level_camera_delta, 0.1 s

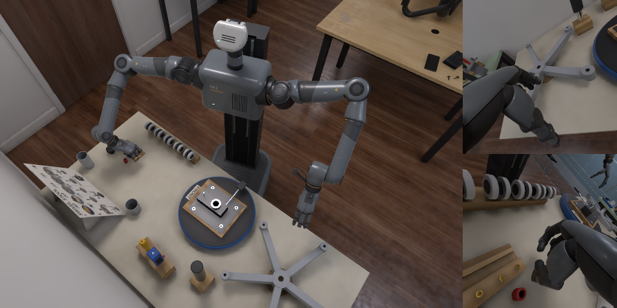R -539 1441 914, 1 100 0, 98 -1 -19, 6, tips 18 30 108, 25 62 109, 6 44 75, -13 40 67. L 289 1314 536, 0 100 0, 33 -1 94, 96, tips 17 13 122, 29 -106 123, 6 -107 125, -18 -107 121. Base. Camera 1516, -1 84 54, 100 1 0

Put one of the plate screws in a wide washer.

R489522516501498501501t500500500i500500500m500500499r500500500 L500500500 B500500500
